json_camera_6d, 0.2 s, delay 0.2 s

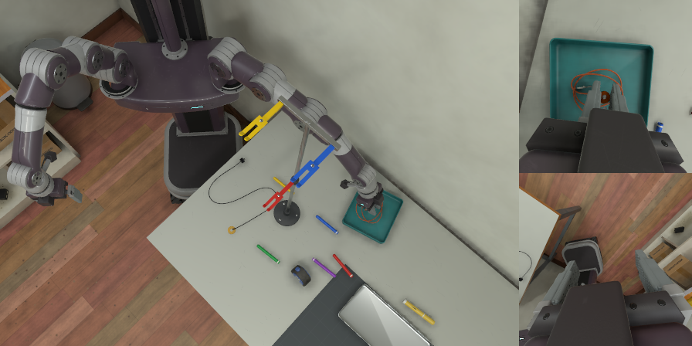R -603 78 1335, 0 33 94, -100 5 -2, 94. L 417 130 1595, 35 55 75, -60 75 -28, 18. Base. Camera 1605, 0 -33 -94
{"right": {"position": [-0.603, 0.078, 1.335], "rotation": [0.054, 0.942, -0.332, -0.999, 0.050, -0.019], "gripper": 0.094}, "left": {"position": [0.417, 0.130, 1.595], "rotation": [0.722, 0.352, -0.595, -0.595, 0.755, -0.275], "gripper": 0.018}, "base": [0.000, 0.000, 0.000]}

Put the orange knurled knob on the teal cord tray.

{"right": {"position": [-0.603, 0.078, 1.335], "rotation": [0.054, 0.942, -0.332, -0.999, 0.051, -0.018], "gripper": 0.094}, "left": {"position": [0.411, 0.147, 1.613], "rotation": [0.721, 0.351, -0.597, -0.596, 0.754, -0.276], "gripper": 0.000}, "base": [0.000, 0.000, 0.000]}
